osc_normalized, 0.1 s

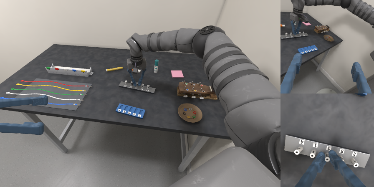R 659 -306 39, 0 0 -100, 35 94 0, 9. L 427 108 270, -8 -91 -40, -98 -1 21, 124. Camera 92 -37 579, 63 -32 -71, -46 -89 0

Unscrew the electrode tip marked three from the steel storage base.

[0.000, 0.000, 0.000, 0.000, 0.000, -0.069, 0.61, 0.000, 0.000, 0.000, 0.000, 0.000, 0.000, -1.00]
